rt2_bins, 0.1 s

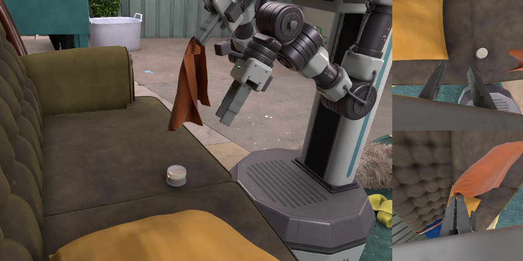R 455 20 756, 67 19 -72, -67 -26 -69, 2. L 468 215 640, 46 1 -89, -30 -94 -16, 47. Camera 781 780 926, -37 -82 -44, -92 38 7

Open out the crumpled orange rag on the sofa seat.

0 128 128 128 128 128 128 242 128 128 128 128 128 128 141
